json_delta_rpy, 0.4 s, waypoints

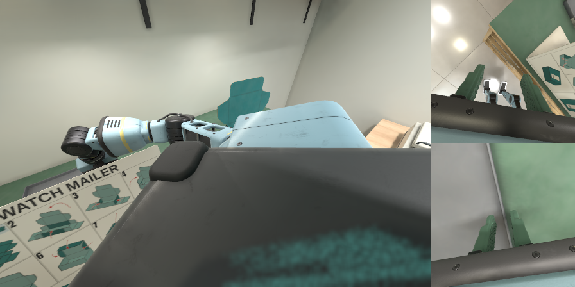R 612 -308 927, 17 -14 -98, -59 -81 1, 25. L 424 244 1091, 29 -19 -94, -3 -98 19, 60. Base. Head -73 41. Camera 79 -81 1416, 22 -72 -66, -96 -29 0

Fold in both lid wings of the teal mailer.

{"right": {"position": {"x": -35.3, "y": -21.3, "z": 50.0}, "rotation": {"roll": 9.5, "pitch": -2.0, "yaw": 3.5}, "grip": 0.54}, "left": {"position": {"x": -8.8, "y": 1.5, "z": 12.0}, "rotation": {"roll": -8.1, "pitch": 12.2, "yaw": 20.8}}, "base": {"forward": 0.3, "left": 0.5, "turn_left": 0.0}}
